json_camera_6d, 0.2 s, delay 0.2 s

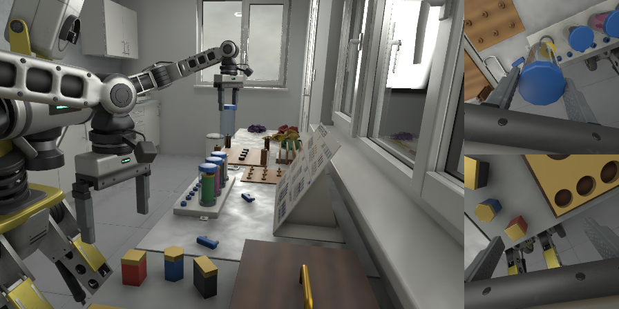R -192 110 529, -3 97 24, -44 20 -88, 110. L -15 -179 1196, -3 97 24, -71 15 -69, 58. Base. Camera 420, 3 -97 -24
{"right": {"position": [-0.192, 0.110, 0.529], "rotation": [0.899, 0.135, -0.416, -0.436, 0.204, -0.877], "gripper": 0.110}, "left": {"position": [-0.015, -0.179, 1.196], "rotation": [0.705, 0.190, -0.683, -0.708, 0.149, -0.690], "gripper": 0.058}, "base": [0.000, 0.000, 0.000]}

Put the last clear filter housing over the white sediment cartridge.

{"right": {"position": [-0.192, 0.110, 0.529], "rotation": [0.900, 0.135, -0.416, -0.436, 0.204, -0.877], "gripper": 0.110}, "left": {"position": [-0.031, -0.140, 1.194], "rotation": [0.778, 0.174, -0.604, -0.628, 0.170, -0.760], "gripper": 0.048}, "base": [0.000, 0.000, 0.000]}
